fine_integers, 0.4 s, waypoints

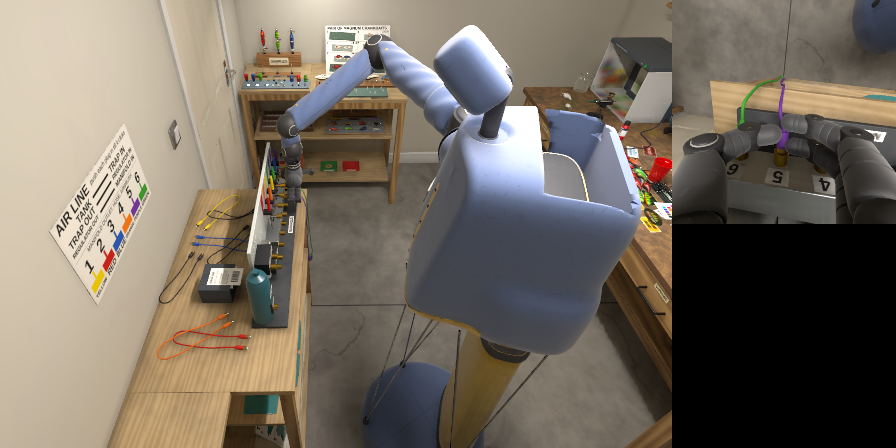R 705 -426 918, 6 -9 -99, -33 94 -10, 1, tips 0 -14 160, 15 6 162, -15 12 161. Base. Camera 143 859 2076, 21 -70 -69, -96 -28 0
70460,-42558,91796,-5266,30533,-1528,92,0,-1429,15990,1517,591,16152,-1517,1235,16117,0,0,0

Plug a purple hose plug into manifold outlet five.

70764,-42439,91801,-5291,30586,-1572,0,0,506,14660,1517,-1035,15044,-1517,-406,15096,1,1,-2
